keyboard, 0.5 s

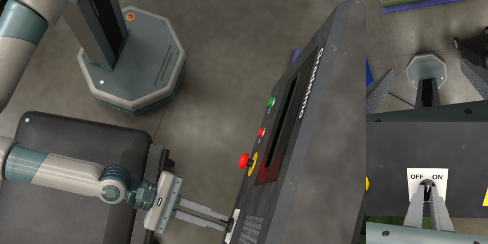R 88 876 -40, 93 17 -32, -34 14 -93, 12. L 176 723 531, 0 100 0, -35 0 -94, 128. Camera 2116, 0 98 22, 100 0 0

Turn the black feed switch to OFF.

R> d1 k31 j12 x12
